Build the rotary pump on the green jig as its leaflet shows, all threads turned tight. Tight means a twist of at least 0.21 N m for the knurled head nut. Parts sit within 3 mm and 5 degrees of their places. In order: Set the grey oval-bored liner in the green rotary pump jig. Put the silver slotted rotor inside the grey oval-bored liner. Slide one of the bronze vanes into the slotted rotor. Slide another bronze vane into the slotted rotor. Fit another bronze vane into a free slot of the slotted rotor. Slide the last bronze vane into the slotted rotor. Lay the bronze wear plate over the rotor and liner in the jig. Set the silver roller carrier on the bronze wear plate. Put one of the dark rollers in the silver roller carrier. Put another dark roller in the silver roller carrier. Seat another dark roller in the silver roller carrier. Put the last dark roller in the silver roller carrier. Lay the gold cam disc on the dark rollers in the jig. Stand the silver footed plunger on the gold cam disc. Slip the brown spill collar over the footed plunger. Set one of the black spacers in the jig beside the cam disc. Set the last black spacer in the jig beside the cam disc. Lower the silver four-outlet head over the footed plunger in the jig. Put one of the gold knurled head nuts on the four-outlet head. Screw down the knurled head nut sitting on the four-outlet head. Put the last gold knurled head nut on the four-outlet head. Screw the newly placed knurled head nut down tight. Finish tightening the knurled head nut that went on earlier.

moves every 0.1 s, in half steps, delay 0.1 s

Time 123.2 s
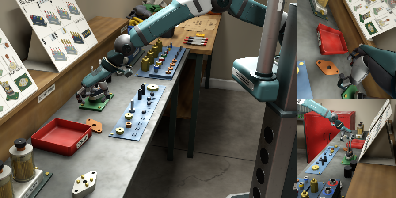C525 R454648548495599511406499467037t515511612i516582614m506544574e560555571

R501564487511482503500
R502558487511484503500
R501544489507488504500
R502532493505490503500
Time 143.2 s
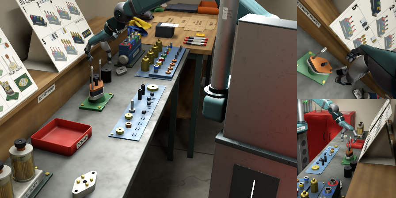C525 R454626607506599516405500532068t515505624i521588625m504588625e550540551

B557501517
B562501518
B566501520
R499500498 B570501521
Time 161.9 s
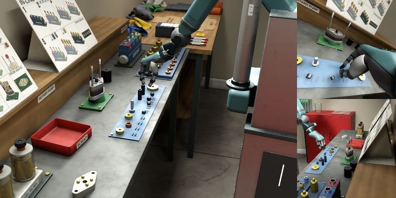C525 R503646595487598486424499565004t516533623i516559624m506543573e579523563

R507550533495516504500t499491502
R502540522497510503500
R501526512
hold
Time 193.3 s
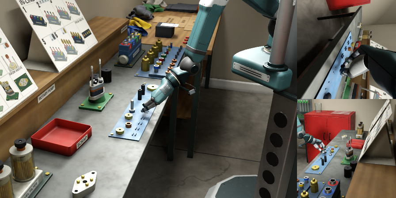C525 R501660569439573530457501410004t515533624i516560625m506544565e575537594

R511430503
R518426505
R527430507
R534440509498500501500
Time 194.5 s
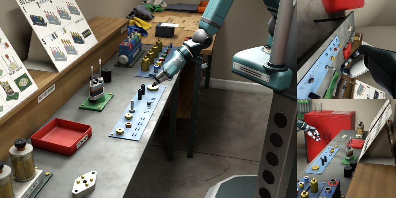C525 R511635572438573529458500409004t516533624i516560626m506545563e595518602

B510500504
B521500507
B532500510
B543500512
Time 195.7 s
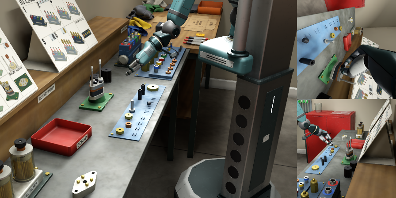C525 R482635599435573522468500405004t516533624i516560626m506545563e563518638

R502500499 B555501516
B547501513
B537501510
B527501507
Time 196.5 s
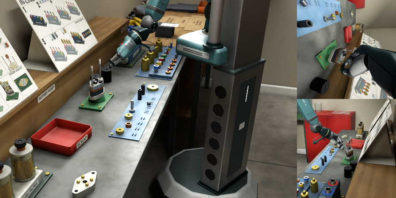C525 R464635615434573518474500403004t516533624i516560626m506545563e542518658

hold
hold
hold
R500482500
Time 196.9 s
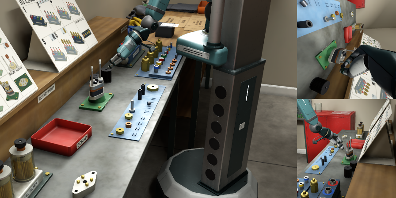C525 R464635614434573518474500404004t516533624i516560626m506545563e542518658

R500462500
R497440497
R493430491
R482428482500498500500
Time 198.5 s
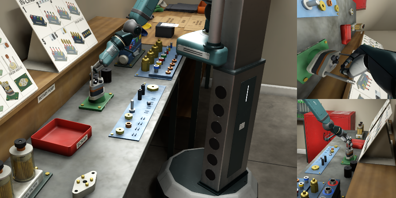C525 R448637596433573516479501402004t516533624i516560626m506545563e533528649

hold
hold
hold
R501504502498500501500
R501508502496502501500
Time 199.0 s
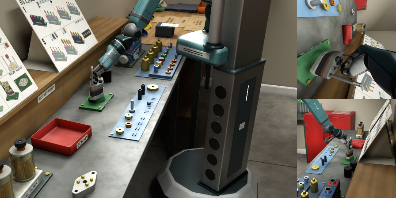C525 R448640596433573516479501402004t516533624i516560626m506545563e532529648

R501510502
R500508500
R500506500
R500504500
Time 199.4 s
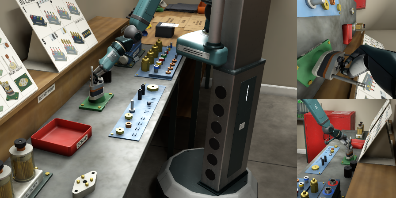C525 R448642596433573515478499403004t516533624i516560626m506545563e531531648

hold
hold
Rt499507498
hold
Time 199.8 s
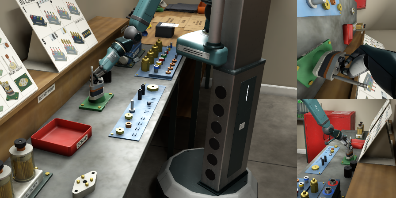C525 R448642596433573515478499403004t516533624i516560626m506545563e531531648

Rt500506498i501495498
Rt500502500i500498500
Rt501499500i500501500
Rt501497500i500503500
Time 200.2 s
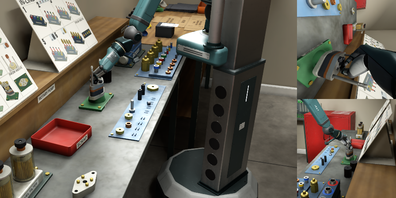C525 R448642596433572515478499403005t515533624i516560626m506545563e531531648

Rt501497500
Rt500498500i499503500m500500501
Rm500499505
Ri500501500m500499504
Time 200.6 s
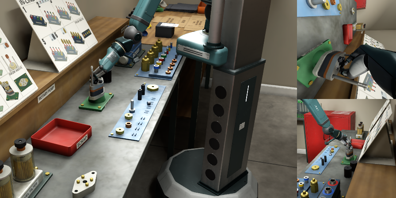C525 R448642596433572515478499403009t516530624i515563626m506545563e531531648

R501498502m500499507
R501482502
R502462499t500497500i500502500m500501504
R506436498495504497500m500500502
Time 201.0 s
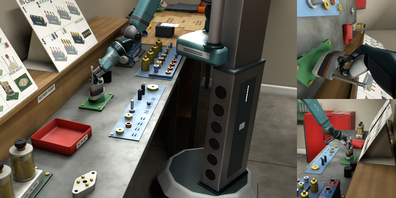C525 R448641596433572515478499403009t516530624i515564626m507543570e531530648

R508418498490508493500m500500502
R514412498484514488500m500500502
R520416496479518483500m500500502
R523426493474520482500
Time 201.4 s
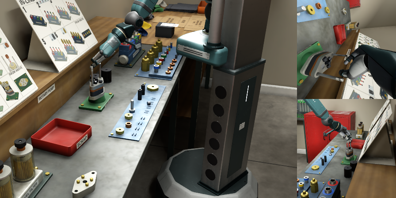C525 R450626596437577513472494404013t515527624i515566626m507544573e539522653

R523444493474520482500
R518476497482516487500
R510502497487510491500
R504510499495506495500
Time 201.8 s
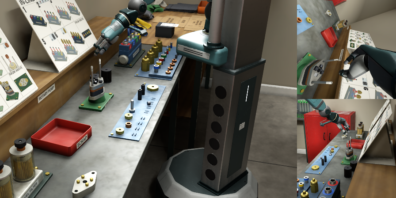C525 R455614595449585508458483411013t515527624i515567626m507544574e546516658

R502506499
R502500499500500500500
hold
R500500500
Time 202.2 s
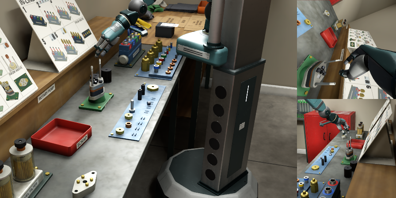C525 R456616594451587506456481412013t515527624i515567626m507544574e546516657

B496500496
B490500490
B483500481
B477501473
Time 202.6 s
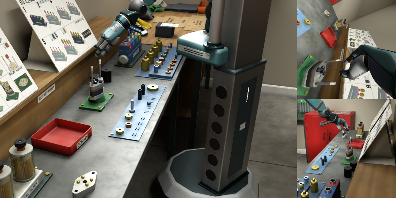C525 R456616595451587507455481413013t515527624i515567626m507544574e547516657

R501500502 B470501465
B463501460
B456502454
R500498500 B451502446
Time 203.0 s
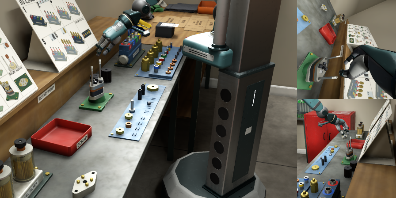C525 R457616599451587512447481417013t515527624i515567626m507544574e554516652

B446503441
B442503438
B437504433
B433504429
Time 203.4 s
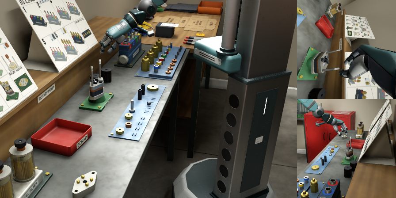C525 R461616606454587520434481427013t515527624i515567626m507544574e565516642

B430505426
B428505423
R501500502 B426506422
B425506421
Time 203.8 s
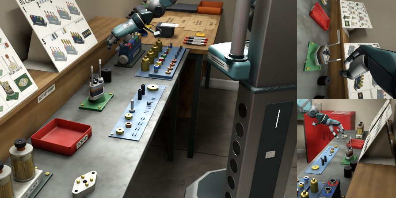C525 R468616613459587529420481443013t515527624i515567626m507544574e577516626

B425506421
B426506422
B427506423
B428506424
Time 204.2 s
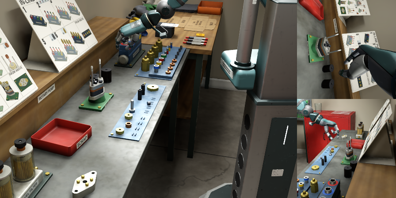C525 R477616619467587538409481464013t515527624i515567626m507544574e586516606

B430505428
B433505431
B437504434
B442504438
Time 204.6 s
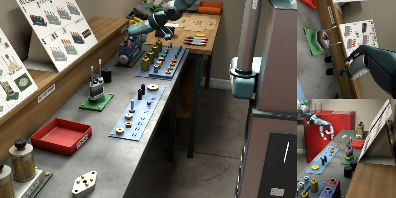C525 R487616622477587544403481485013t515527624i515567626m507544574e590516586

B447504444
R498500501 B452503449
B457503457
B463502463
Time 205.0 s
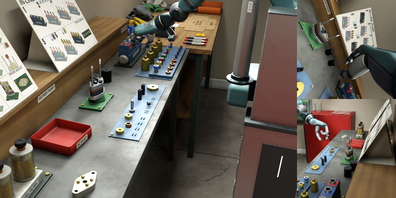C525 R495616624485587548402481502013t515527624i515567626m507544574e590516570

B470502470
B477502477
R500500500 B484501485
B491501493
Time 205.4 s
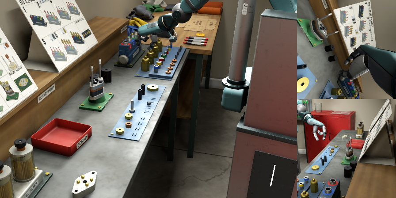C525 R499616624490587549402481512013t515527624i515567626m507544574e589516561

hold
hold
hold
R499500498
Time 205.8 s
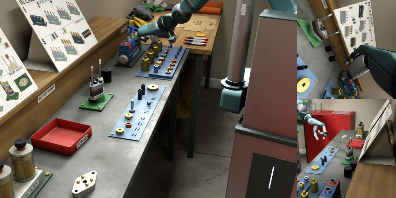C525 R499616623490587549403481513013t515527624i515567626m507544574e588516559

hold
hold
hold
hold
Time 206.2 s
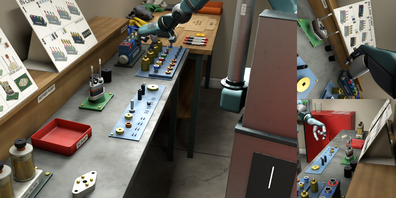C525 R499616623490587549403481513013t515527624i515567626m507544574e588516559

hold
R502510491491506507500 B500500500
R506522484483514513500
R506530477477518515500
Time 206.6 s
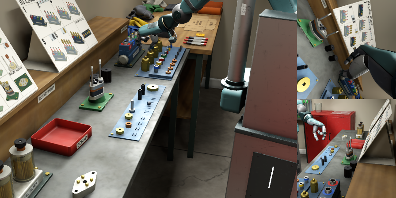C525 R499617623489588547403480515013t515527624i515567626m507544574e588516559

R506532477475520515500
R506534476476520517500
R507534475476520517500
R507534475476520517500
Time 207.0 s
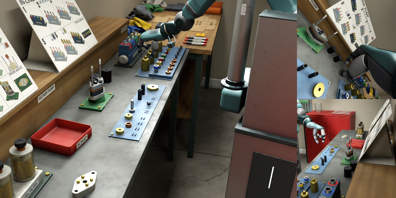C525 R500623618485593533409473532013t515527624i515567626m507544574e586517560

R508534477474520518500
R507534475474520518500
R507534475476520517500
R507534475476520517500
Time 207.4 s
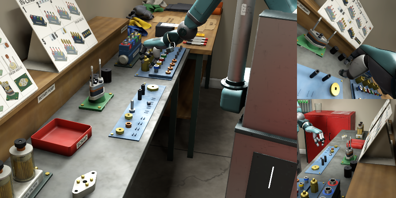C525 R502631612477595519419470551013t515527624i515567626m507544574e584519561

R507534475473520516500
R506536476473520516500
R507536475475520515500
R507536475476520517500
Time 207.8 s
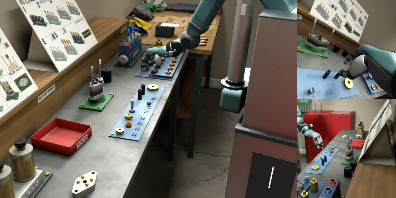C525 R503638606467594505431473567013t515527624i515567626m507544574e581521562

R507534475476520517500
R507536475473520516500
R507536475473520516500
R509536473475518515500
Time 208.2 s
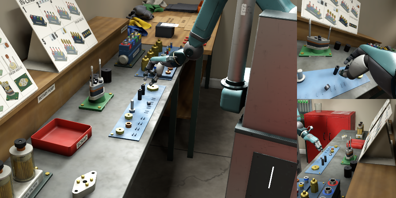C525 R504644601457590495443478579013t515527624i515567626m507544574e576525564

R509536473475518515500
R507538473473520516500
R507538475473520516500
R506534477477516515500
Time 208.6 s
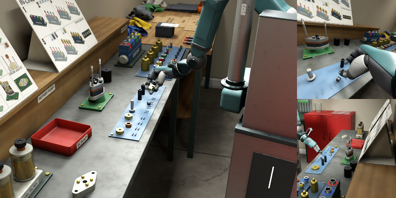C525 R505653595444582483459491591013t515527624i515567626m507544574e571530565

R505526482482512511500
R503514489490508507500
hold
R501500498
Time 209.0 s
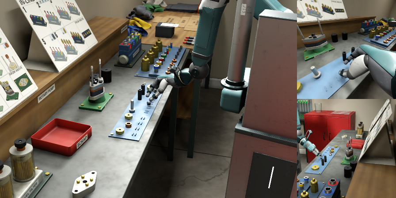C525 R506658591436574479469500595013t515527624i515567626m507544574e567535566

hold
R500502500
R500508500
R500516500
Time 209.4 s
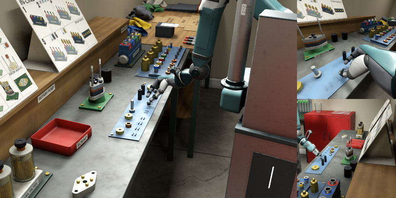C525 R506658591436574479469500595013t515527624i515567626m507544574e567535566

R500522500
R500524500
R500518500
R500514500
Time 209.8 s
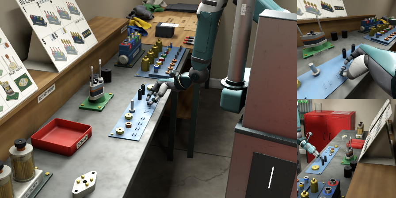C525 R506663591436574479469500595013t515527624i515567626m507544574e564539568

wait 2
Rt499500500
hold
Rt499505500i500494500
hold
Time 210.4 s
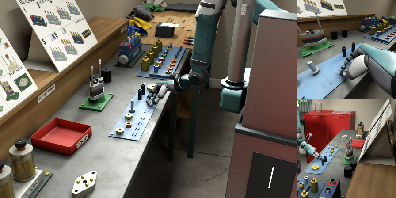C525 R506664591436574479469500595013t516527624i515566626m507544574e563541568

Ri500493500
Rt499504500i500493500
Rt499500500i501493500
Rt500502499i501496499
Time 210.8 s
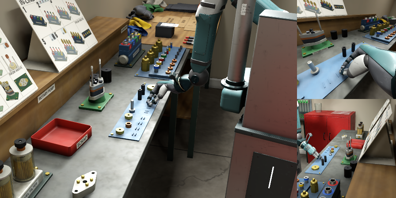C525 R506664591436574479469500595006t516531625i515559626m507544574e563540568

Rt500507498i501494497m500500499
Rt500510497i501492496m500500497
Rt500508498i501494498
Rt500506499i501495499m500500497
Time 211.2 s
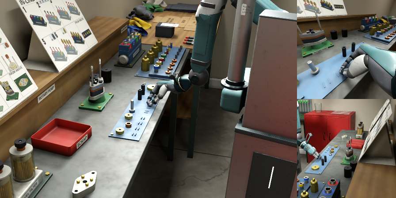C525 R506664590436574479469500595005t516531624i516557625m507544572e563540568

Ri501496499m500500497
R500500500i501494498m500500497
R500498500t500507498m500500497
R500492500m500500497
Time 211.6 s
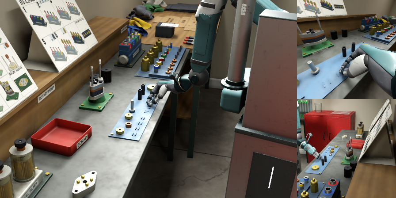C525 R506664590436574479469500595005t516531625i516558626m507544568e563540568

R500486500t500505499i500497499
R498474501
R493460504i500496499m500500501
R480448510
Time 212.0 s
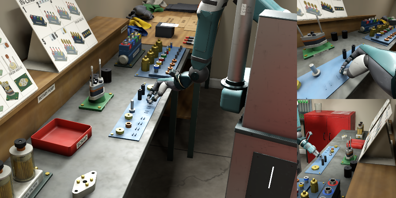C525 R506660591436574479469500595005t516531625i516558626m507544566e565538567

R463444517500498500500
R446450524
R437458528
R436466531
